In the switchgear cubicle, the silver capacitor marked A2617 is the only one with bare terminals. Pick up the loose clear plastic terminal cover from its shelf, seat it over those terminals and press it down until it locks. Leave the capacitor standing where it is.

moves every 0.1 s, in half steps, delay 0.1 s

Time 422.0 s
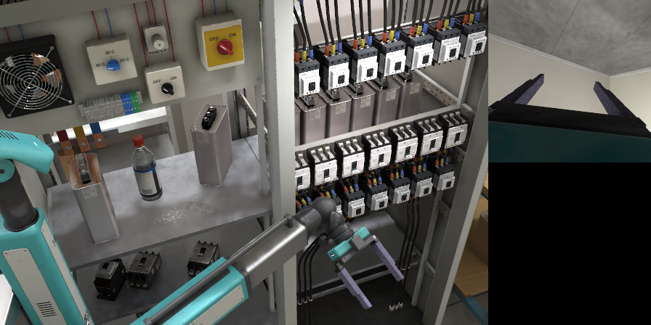C538 R577780459553554435577502564128e520743488

hold
R497496503504498499500
R491488510509492496500
R485478518517488494500
R479470525522484492500
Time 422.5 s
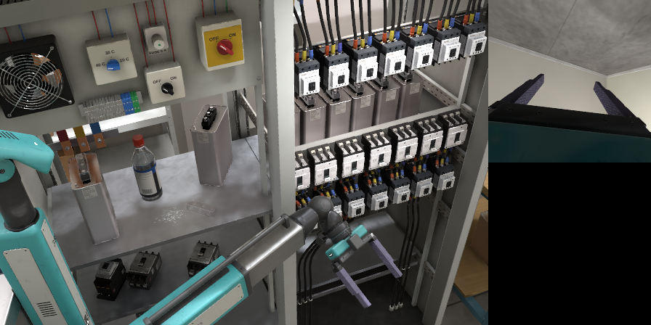C538 R575778460556556440574498567128e518742487

R475466531528480489500
R473464531530478489496
R471462532531480491500
R472462534529480491492
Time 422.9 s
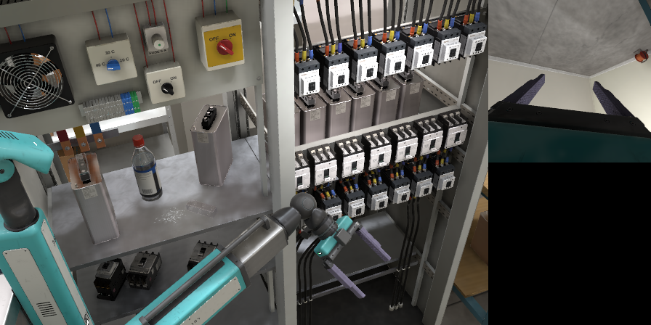C538 R570771466568562461563478574124e506733479

R472462534529480493500
R470462533532480494492
R470464533533480496500
R468464533532478499492
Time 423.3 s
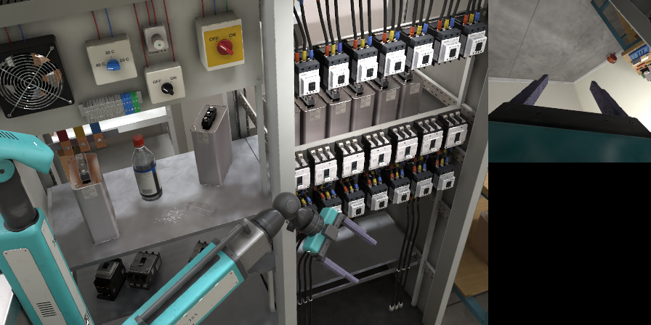C538 R564762474575565486551458575108e494725470

R466464534530478501500
R464464535531480503493
R461466534531480508500
R461466532529480510492
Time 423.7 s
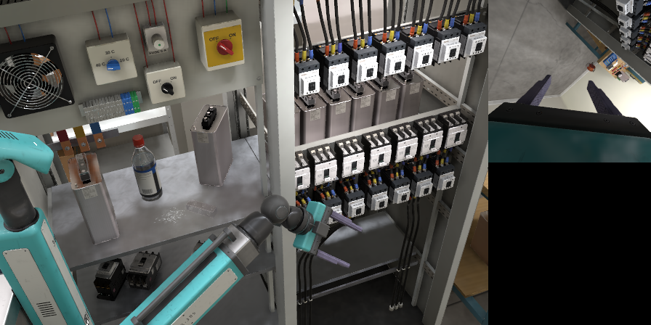C538 R556755481574566512540442571093e486718459

R459468533530480512500
R456470531529480515492
R454472530528480517500
R451474529527480520492
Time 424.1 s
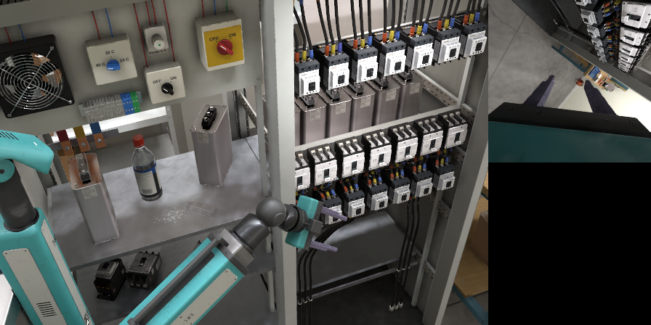C538 R547748488564568537537431562077e484712450

R449478528523480521500
R444480527522480524493
R441482524521480526500
R438486521519480527495
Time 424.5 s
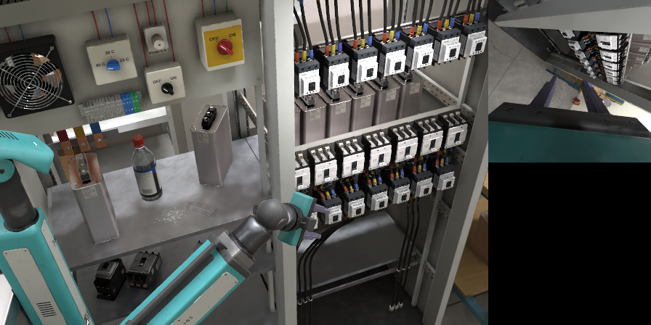C538 R535743494546568556540427556062e484707443

R433490521518482530500
R429494522516482530500
R426496519514482531500
R423498518512482532500
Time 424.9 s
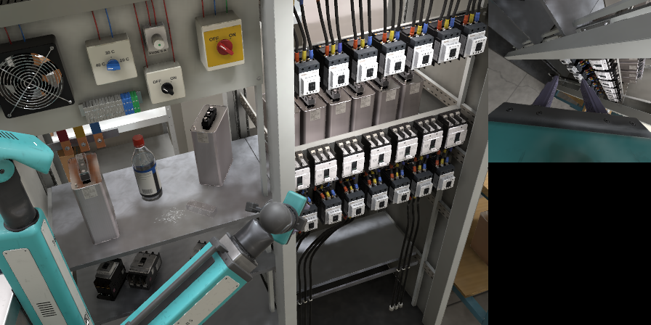C538 R521741498523568569548430553057e485705439

R422502519508482533500
R420508519506482534500
R419510522504482535500
R416512525503482535500
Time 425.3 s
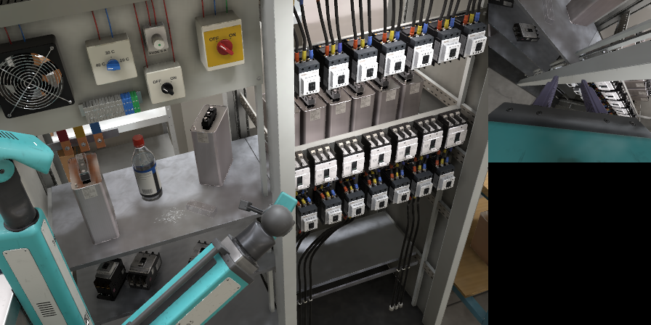C538 R504742502498566575557439555057e486707438

R417516529502482533500
R418518533500484534500
R422518536498484535500
R422520538496484534500
